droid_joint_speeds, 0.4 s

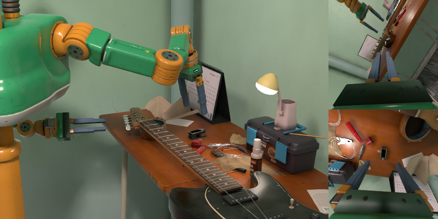R joints 29 69 -17 97 63 -96 49, 370 -393 103, 19 -13 -97, 61 79 1, 80. L joints 24 24 -94 85 -119 -33 -85, 296 -116 37, 46 -89 0, -51 -26 -82, 14. Torso joints 706. Camera -1041 -788 585, 90 31 -32, 33 -94 -1

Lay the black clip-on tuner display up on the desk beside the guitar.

[0.04, -0.01, 0.00, -0.02, 0.01, -0.03, -0.02, 0.00, 0.00, 0.00, 0.00, 0.00, 0.00, 0.00, 0.00, 0.82, 0.000]
